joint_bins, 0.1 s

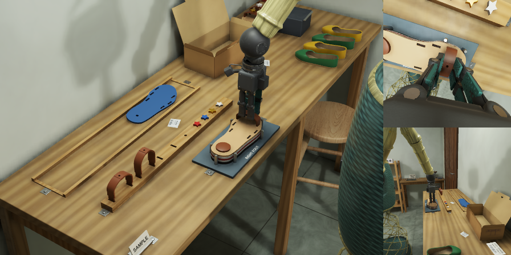R joints 151 27 11 133 -57 -34 57, 539 -246 86, 0 1 -100, -13 -99 -1, 23. Torso joints 558. Base. Camera 41 1175 1080, 36 -73 -58, -90 -44 0

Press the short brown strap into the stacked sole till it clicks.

126 127 128 128 127 130 129 31 128 128 128 128
